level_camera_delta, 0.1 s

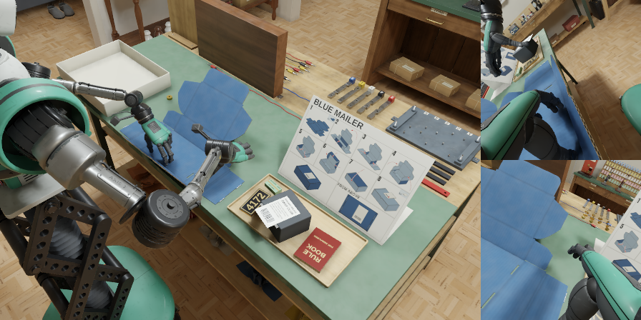R -49 929 909, -24 96 16, 65 4 76, 96, tips 15 -36 106, 21 130 107, 4 130 108, -13 131 105, -30 123 86. L -295 1004 1028, 1 100 0, -76 1 66, 76, tips 15 -1 125, 24 -92 125, 7 -93 125, -10 -40 66, -21 -39 59. Base. Camera 1847, 0 71 71, 100 0 0

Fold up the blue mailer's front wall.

R500500500t500499500i500500500m500500500r500500500l499502498 L500500500500500500501t500500500i500500500m500500500r501500500l501500500 B496500500
